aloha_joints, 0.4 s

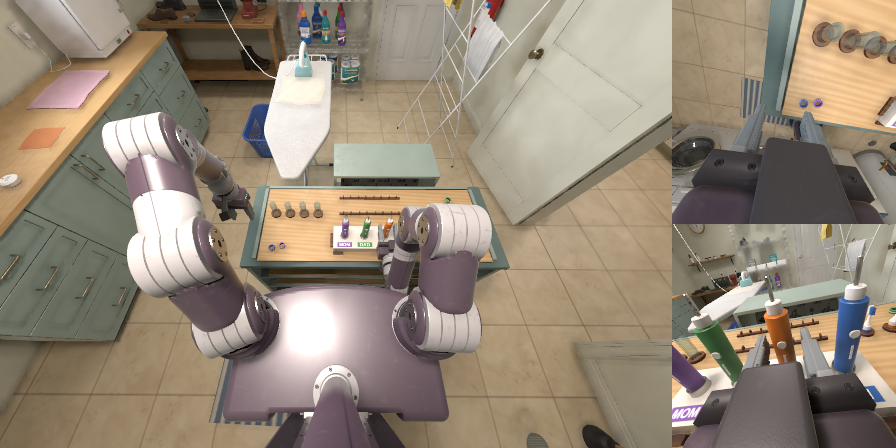R joints 3 51 83 70 -4 -111 -1, 419 -195 111, 100 1 -6, 0 -100 0, 46. L joints 21 25 31 92 0 32 -21, 426 328 189, 0 0 -100, 0 -100 0, 52. Torso joints 849. Base. Head 0 60. Camera 9 1 858, 50 0 -87, 0 -100 0
[0.366, 0.441, 0.537, 1.613, 0.007, 0.551, -0.369, 0.55, 0.058, 0.894, 1.447, 1.220, -0.068, -1.931, -0.023, 0.49, 0.849, 0.000, 0.000, 0.000, 0.001, 1.051]

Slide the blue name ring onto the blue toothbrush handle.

[0.367, 0.441, 0.537, 1.614, 0.007, 0.550, -0.370, 0.55, 0.048, 0.739, 1.460, 1.357, -0.052, -1.913, -0.017, 0.49, 0.850, 0.000, 0.000, 0.000, 0.001, 1.051]
